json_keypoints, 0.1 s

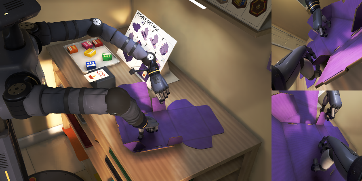R 544 -76 -1, 1 0 -100, 74 67 1, 28, tips 15 17 107, 16 77 107, 7 43 74, -10 40 66, -21 39 60. L 655 88 47, 25 -15 -96, 0 99 -16, 13, tips 17 -27 106, 17 -67 108, 6 -43 74, -10 -40 66, -22 -39 60. Base. Camera 264 -1206 1178, 16 77 -62, 98 -20 0
{"right": {"points": [542.0, -75.7, 118.9, 525.8, -91.8, -1.4, 561.5, -59.7, -0.9], "thumb": [14.8, 17.2, 106.6], "index": [16.0, 77.1, 107.5], "middle": [6.6, 43.3, 73.7], "ring": [-9.8, 40.5, 66.2], "little": [-21.3, 38.9, 59.6]}, "left": {"points": [625.3, 106.2, 161.7, 654.8, 103.9, 44.2, 654.9, 71.6, 49.4], "thumb": [17.4, -27.3, 105.8], "index": [17.4, -66.6, 107.5], "middle": [6.3, -43.5, 74.2], "ring": [-9.7, -40.1, 65.8], "little": [-21.6, -38.9, 59.5]}, "base": [0.0, 0.0, 0.000]}

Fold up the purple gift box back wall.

{"right": {"points": [542.1, -77.8, 98.9, 523.5, -95.2, -21.0, 560.5, -61.3, -21.1], "thumb": [12.8, 15.6, 108.7], "index": [16.0, 78.1, 110.5], "middle": [6.6, 43.3, 73.8], "ring": [-9.9, 40.4, 65.9], "little": [-20.9, 39.0, 59.4]}, "left": {"points": [629.3, 105.9, 159.2, 658.3, 104.0, 41.6, 658.4, 71.0, 46.9], "thumb": [17.3, -27.0, 105.9], "index": [17.3, -67.8, 107.6], "middle": [6.3, -43.5, 74.4], "ring": [-9.8, -40.1, 65.9], "little": [-21.4, -39.0, 59.6]}}
